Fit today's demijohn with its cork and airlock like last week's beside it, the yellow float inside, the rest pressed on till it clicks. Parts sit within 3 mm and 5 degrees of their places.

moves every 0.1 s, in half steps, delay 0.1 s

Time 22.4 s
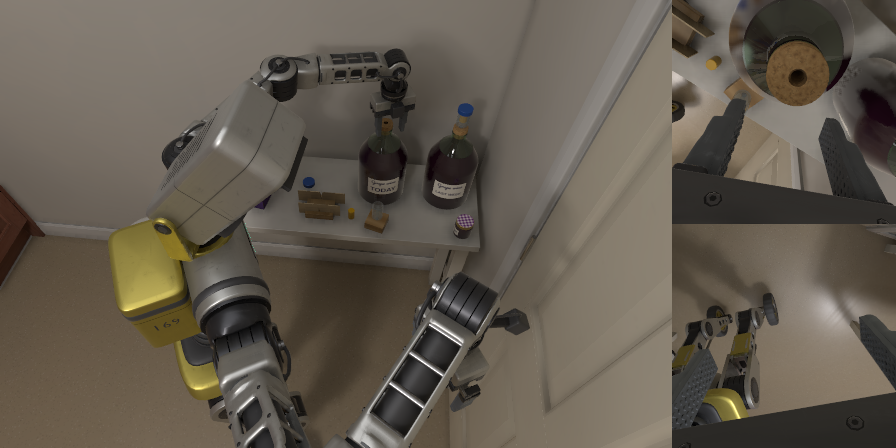C554 R534681310500600500537500407110e489640256 L532736494500600500596500528058e462674478

L489564429
L485572434
L482578441498496500500
L483580444498492500500
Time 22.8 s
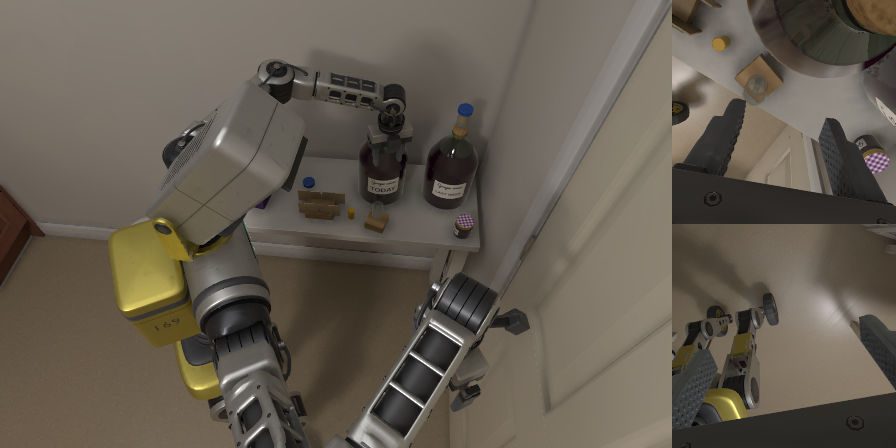C554 R534681310500600500537500407110e489640256 L529751479500600500597500525058e459679480

L482582451500488500500
L484578459500486500500
L487568472500488498500
L492558485500494498500
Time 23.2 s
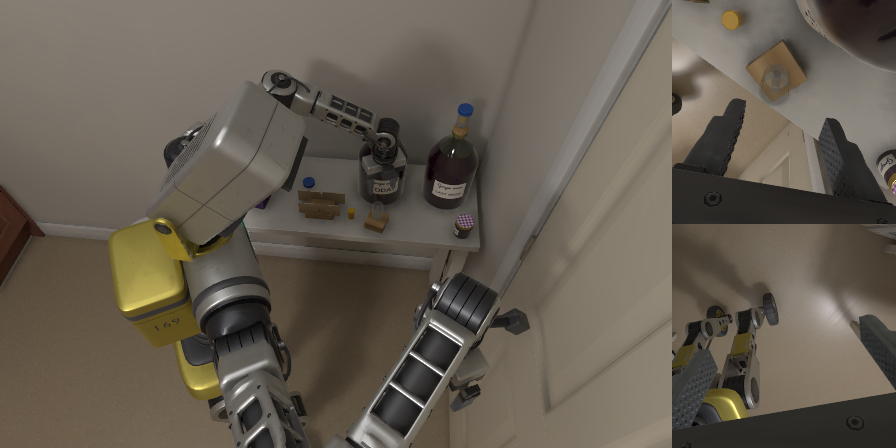C554 R534681310500600500537500407110e489640256 L526768469500600500594500534058e459686479

L496544493500498500500
L498530499
L500514500
Le504496499
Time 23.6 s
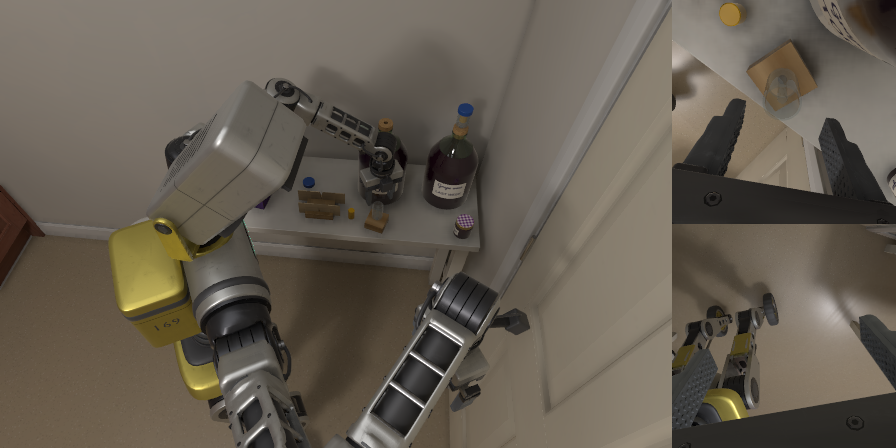C554 R534681310500600500537500407110e489640256 L525777468500600500593500536058e460691478

hold
hold
hold
L498520500
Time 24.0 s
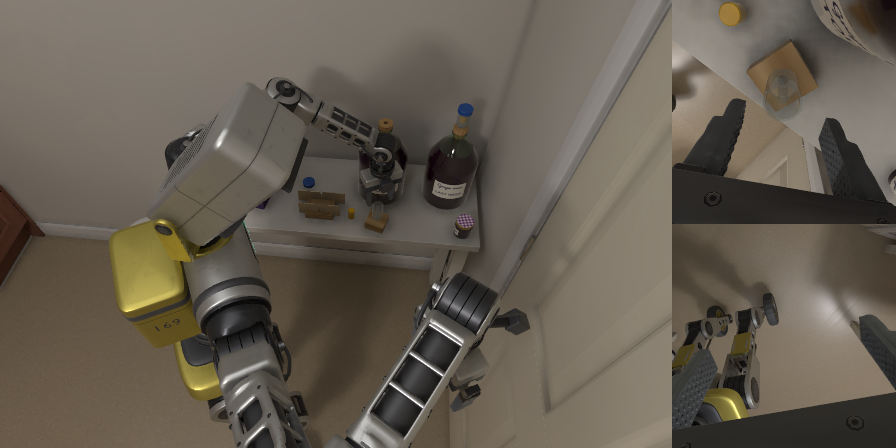C554 R534681310500600500537500407110e488640256 L525777467500600500594500535058e461690478

L496540501
L496554501
L500554502
L500544500
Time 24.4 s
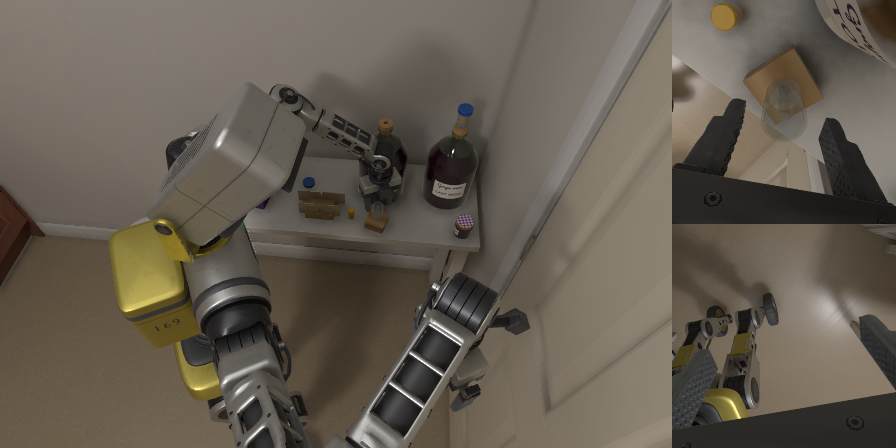C554 R534681310500600500537500407110e488640256 L524786468500600500594500535058e462694476

L500530500
L500514500
hold
hold
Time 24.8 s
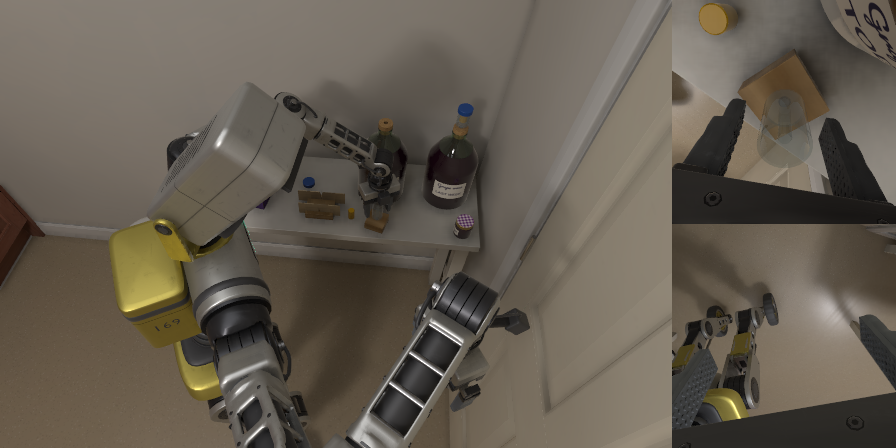C554 R534681310500600500537500407110e488640256 L524791468500600500594500535058e463698474

L500500500
L500500500500498500467
hold
L500500500500500500500
hold
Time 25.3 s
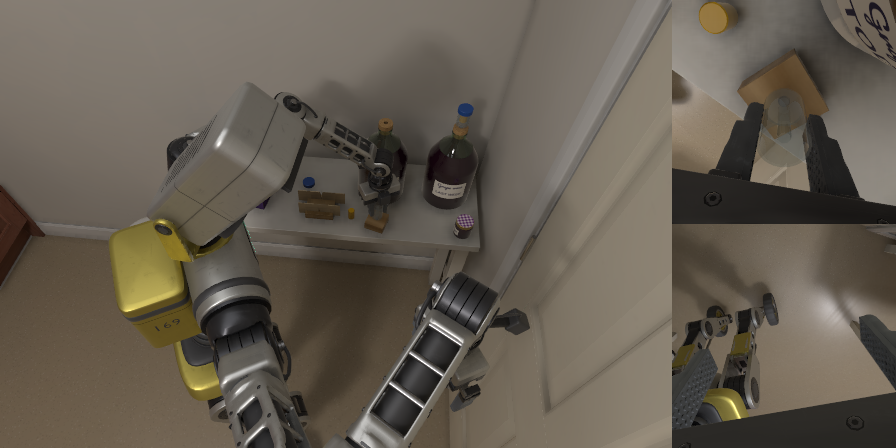C554 R534681310500600500537500407110e488640256 L524791468500600500593500536032e463698474

L500496500
L500478500
L500454500
L500428502500496500500
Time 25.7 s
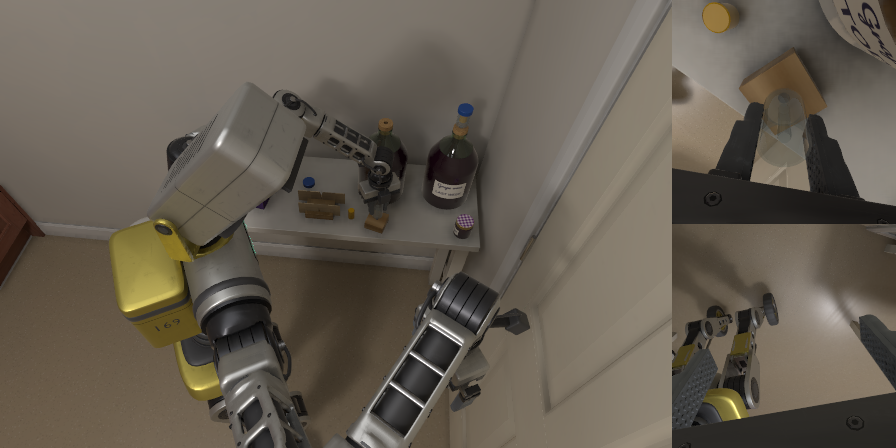C554 R534681310500600500537500407110e488640256 L525788468500600500593500536032e463697475

L501410506500492500500
L503400512499486502500
L504398518499480502500e489444513
L505396523500476500500e487444513
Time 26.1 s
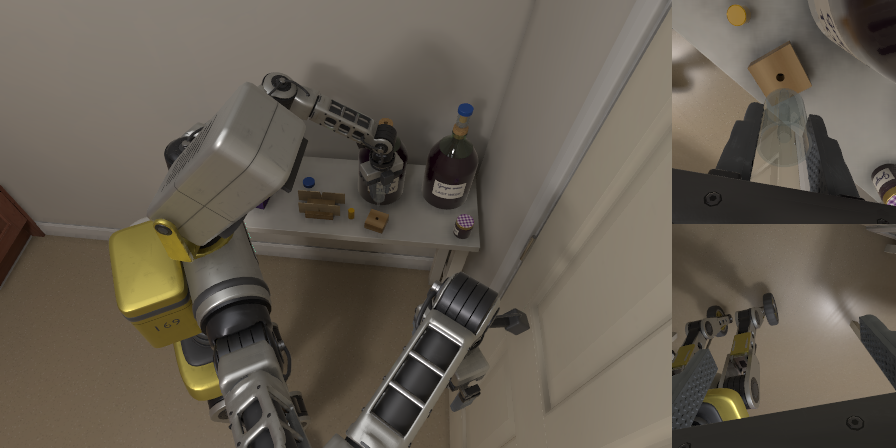C554 R534681310500600500537500407110e488640256 L525768470500600500590500543032e459688479

L504398526500474500500
L502400528500474502500
L505396532500476500500
L504398534500476500500
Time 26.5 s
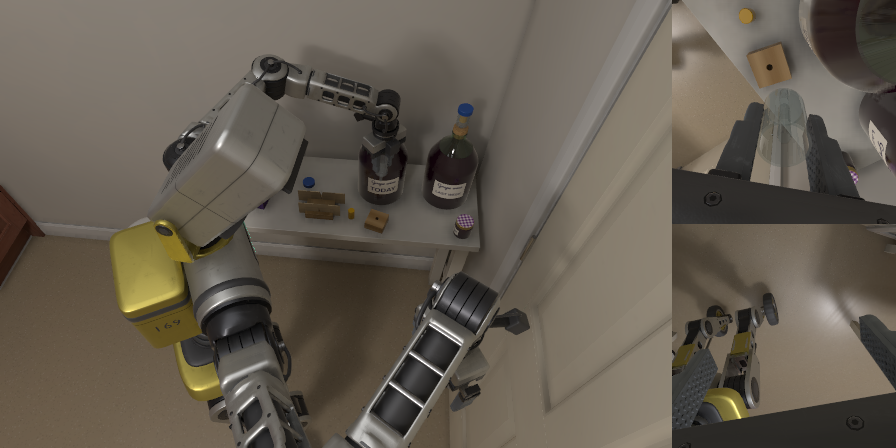C554 R534681310500600500537500407110e488641256 L526745475500600500580500560032e456677482

L504402536500476500500
L506404542500476500500
L506410552500474502500
L509426564500472500500
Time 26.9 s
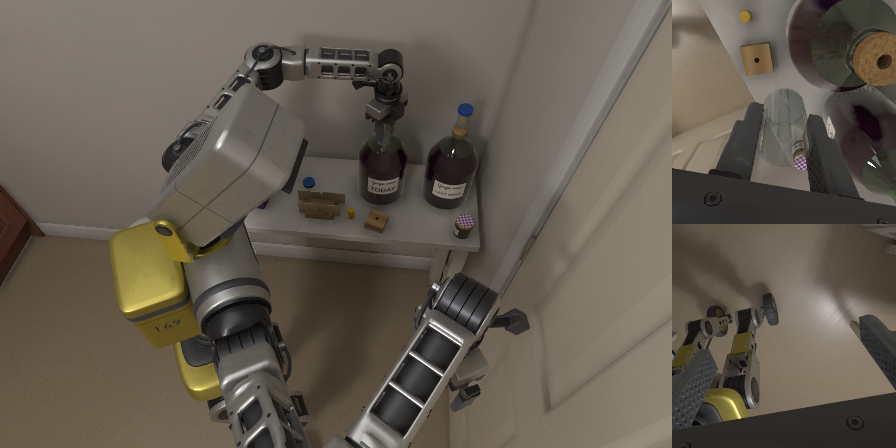C554 R534681310500600500537500407110e488641256 L527724484500600500568500574032e454669481

L510446576500472500500
L510470576500476500500
L510488568502482500500
L507510546502488500500
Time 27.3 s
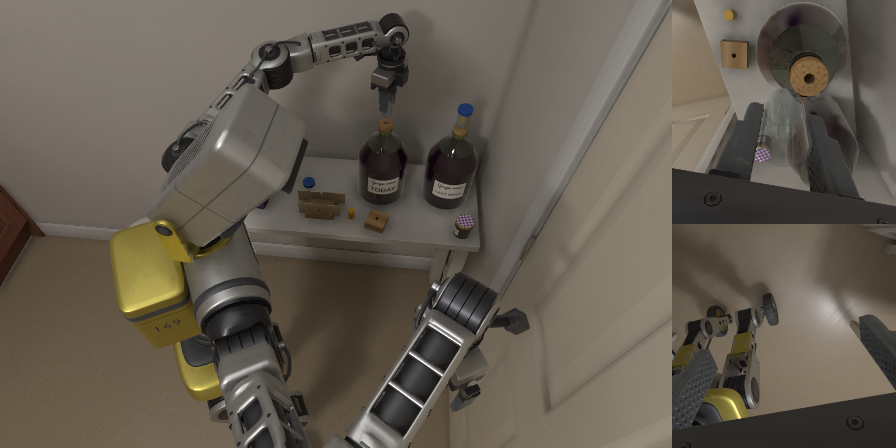C554 R534681310500600500537500407110e488641256 L529713500500600499552501585032e460665478

L504522526502494501500
L501516512
hold
hold
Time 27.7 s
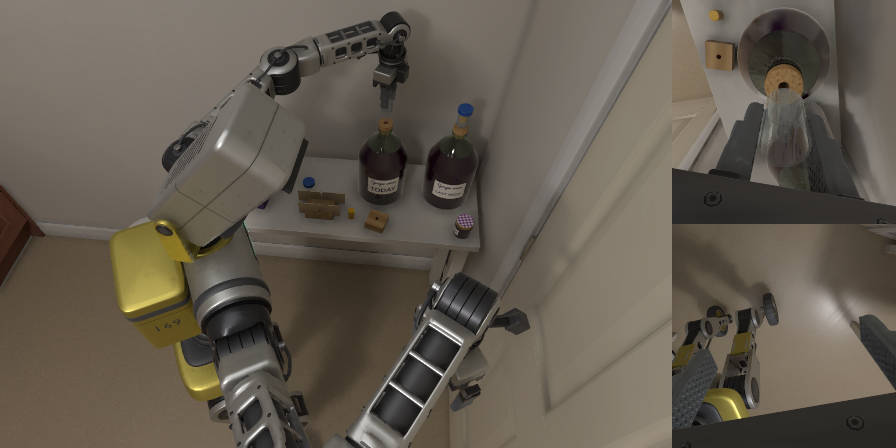C554 R534681310500600500537500407110e488641256 L529716505500600500549500587032e464667475

L500500500
L500502500
L500510500
L500520500
L500528500
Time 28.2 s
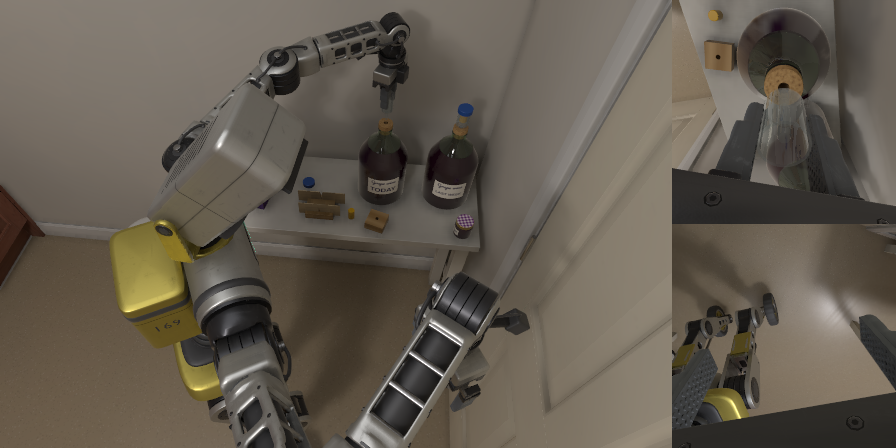C554 R534681310500600500537500407110e488641256 L529717505500600500549500587032e464668475

L500532500
L500534500
L500532500
L500528500
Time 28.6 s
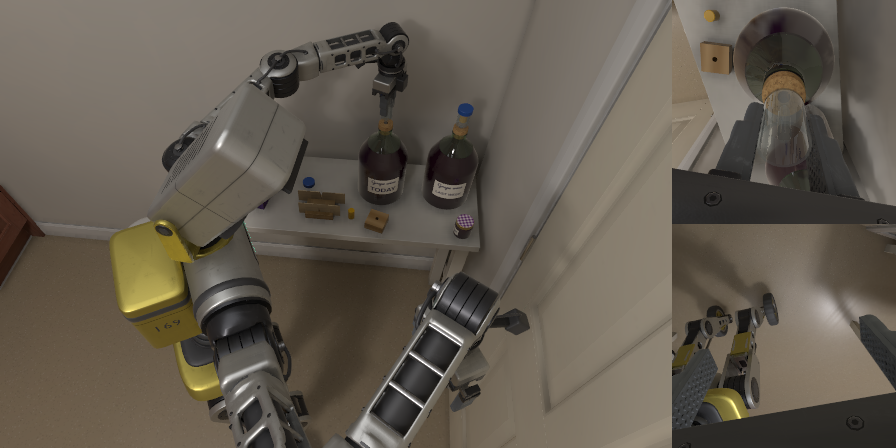C554 R534681310500600500537500407110e488641256 L529724505500600500549500587032e463671476

L500524500
L500528500
L500534500
hold
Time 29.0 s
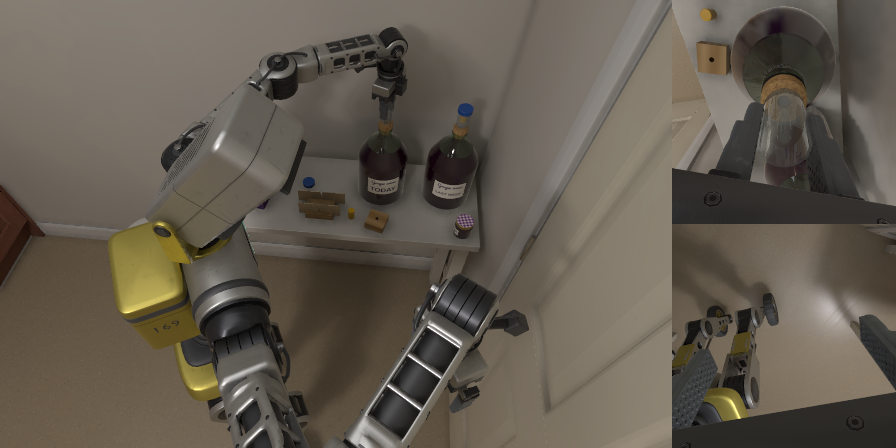C554 R534681309500600500537500407110e488641256 L529726504501600501549499587032e463672477

hold
L500542502
L500548502
L500548502
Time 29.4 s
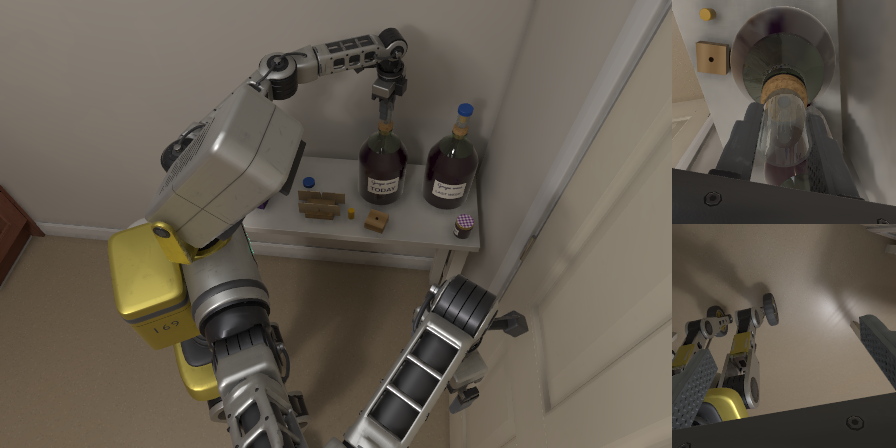C554 R534681309500600500537500407110e488641256 L529726504501600501549499587032e463672477

hold
hold
L500532502
L500516502
L500506502
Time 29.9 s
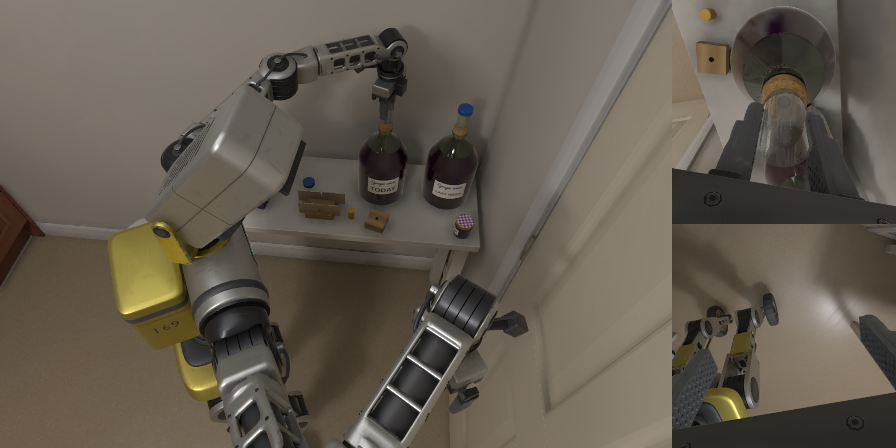C554 R534681309500600500537500407110e488641256 L529726504500600501549499587032e463672477

L500498500
L500496500500500500500
hold
hold
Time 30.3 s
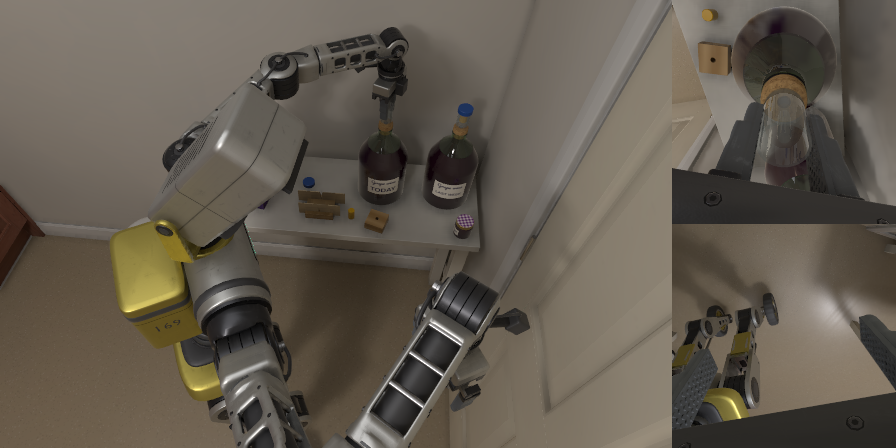C554 R534681310500600500537500407110e488641256 L530726505500600500549500587032e463672477

L500496500500500500516
hold
hold
hold
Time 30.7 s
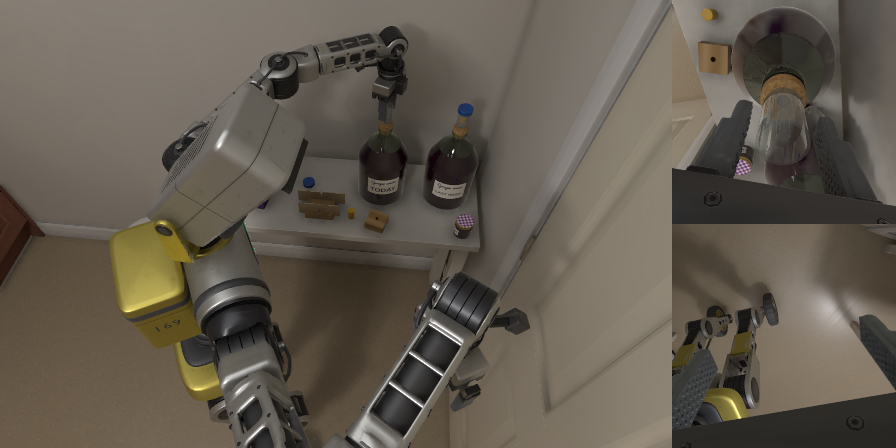C554 R534681310500600500537500407110e488641256 L529725505500600500549500587048e463672477

L500492500
L500472500
L497458497e496472499
L492454492500498500500
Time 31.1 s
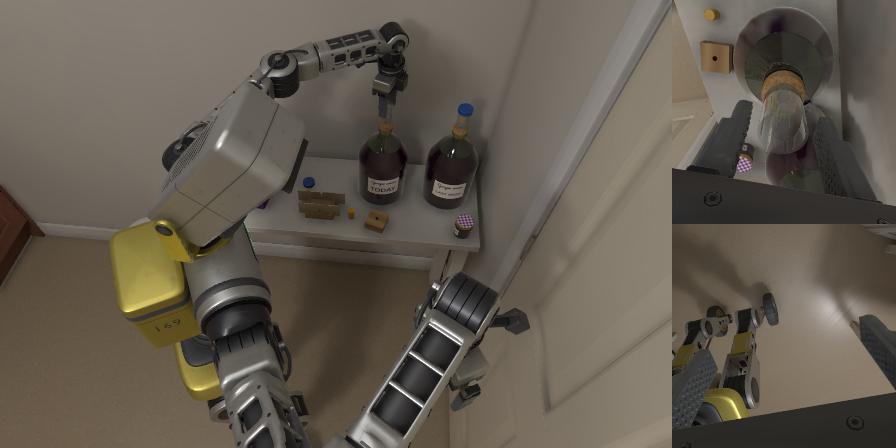C554 R534681310500600500537500407110e488641256 L530722505500600500549500587048e463671476

L477460479500494500500
L458470461500488500500
L445486447500486500500
L443506441500488500500
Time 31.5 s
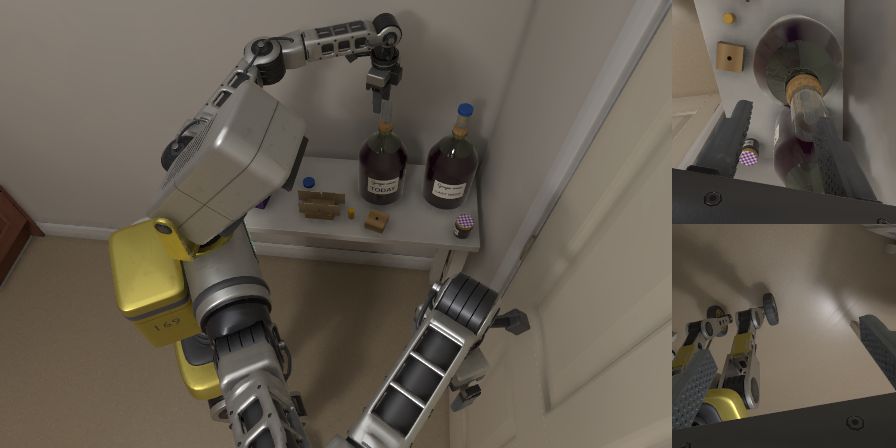C554 R534681310500600500537500407110e489640256 L523714498500600500543500590048e455665480

L450534446498490500500
L461564456498492500500
L471586464
L481596470
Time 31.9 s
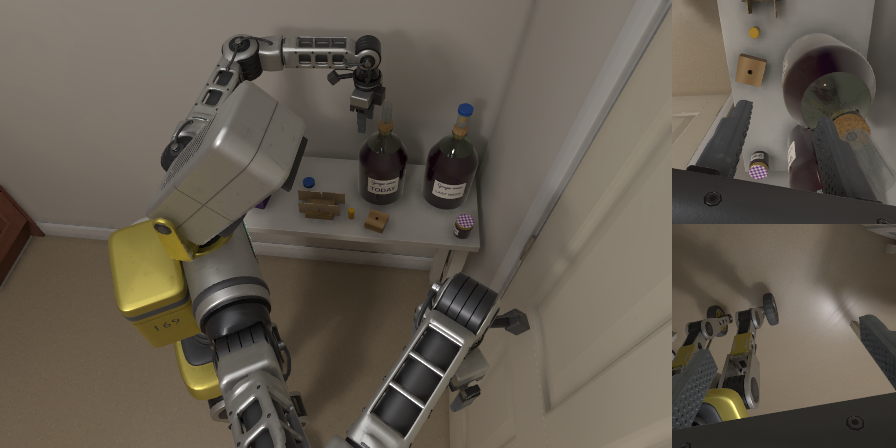C554 R534681310500600500537500407110e489640256 L513723487500600500537500593048e442667486

L483600471
L481602472500498500500
L479600472500496500500e497528503
L477598471e502528501
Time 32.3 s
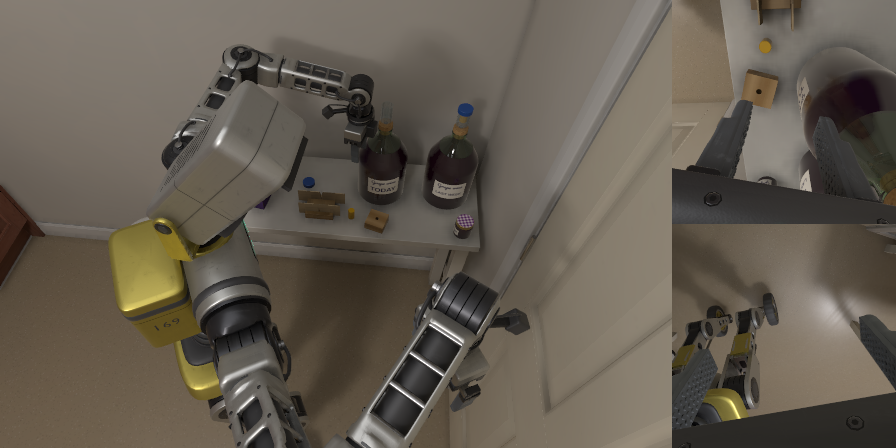C554 R534681310500600500537500407110e489640256 L509745481500600500536500593048e439674488

L479598472500496500500e504530499
L484600477e514532497
L490602484500498500500
L496600491500498498500
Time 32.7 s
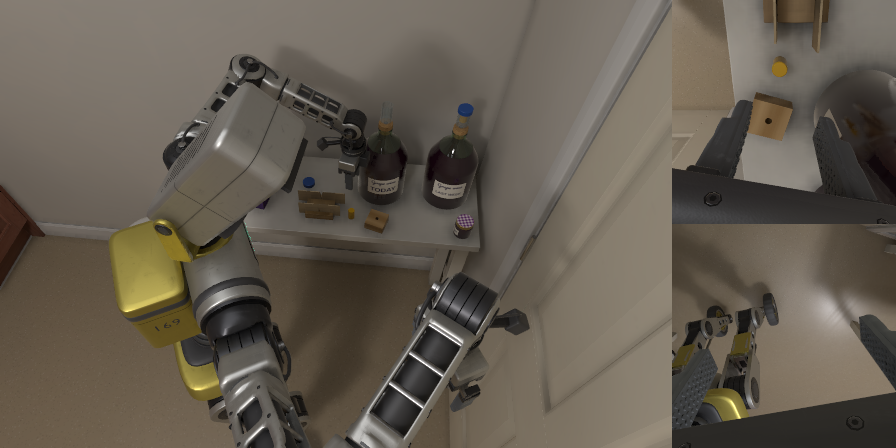C554 R534681310500600500537500407110e488640256 L505767475500600500534500594048e440681488

L497592495
L500580498500498500500
L502564500
L502546500
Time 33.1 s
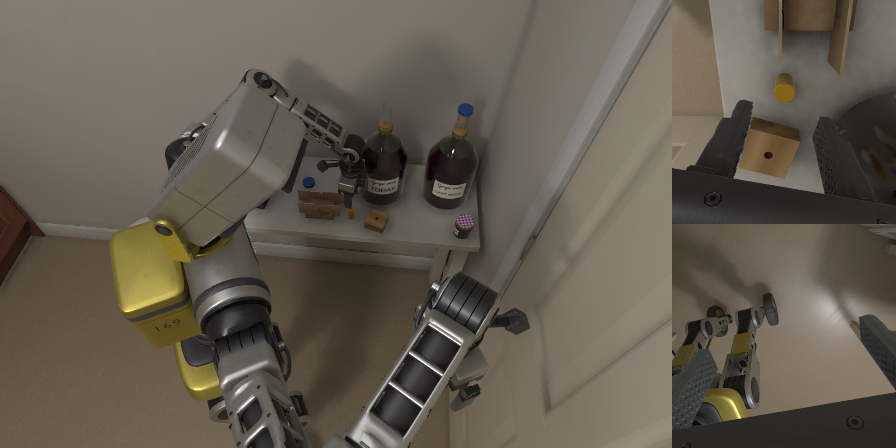C554 R534681310500600500537500407110e488641256 L505786474500600500532500595048e445690486

L500528500
hold
hold
hold
